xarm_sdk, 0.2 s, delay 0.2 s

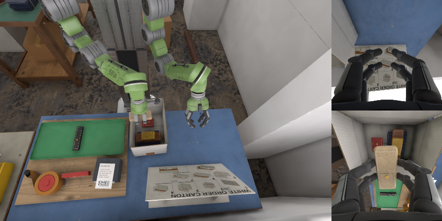R 443 100 1031, 0 -1 -100, 100 6 0, 42, tips 18 -30 146, 18 29 146, -18 29 146, -18 -29 145. L 499 372 1033, 44 10 -89, -1 99 10, 20, tips 18 18 147, 18 -18 146, -18 -18 146, -18 18 146. Base. Camera 786 160 1713, -47 8 -88, 8 100 5
right.set_servo_cartesian([442.8, 100.1, 1030.7, -179.9, 0.8, 93.2])
right.set_gripper_position(286)
right.move_thumb(18.3, -29.8, 145.9)
right.move_index(18.4, 28.6, 145.8)
right.move_middle(-18.4, 28.8, 145.7)
right.move_ring(-18.4, -29.4, 145.5)
left.set_servo_cartesian([499.1, 371.6, 1032.6, 173.4, 25.9, 177.5])
left.set_gripper_position(133)
left.move_thumb(18.2, 17.9, 146.8)
left.move_index(18.4, -17.9, 146.2)
left.move_middle(-18.4, -18.1, 146.3)
left.move_ring(-18.4, 18.0, 146.4)
base.move(0.0, 0.0, 0.0)

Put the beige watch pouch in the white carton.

right.set_servo_cartesian([405.2, 121.2, 935.7, -179.7, 0.2, 90.2])
right.set_gripper_position(187)
right.move_thumb(18.3, -25.1, 144.9)
right.move_index(18.4, 20.9, 144.0)
right.move_middle(-18.4, 20.0, 143.7)
right.move_ring(-18.4, -20.6, 143.5)
left.set_servo_cartesian([499.2, 371.2, 1032.7, 173.5, 26.0, 177.5])
left.set_gripper_position(135)
left.move_thumb(18.3, 18.1, 146.5)
left.move_index(18.4, -18.2, 146.3)
left.move_middle(-18.4, -18.4, 146.4)
left.move_ring(-18.4, 18.0, 146.5)
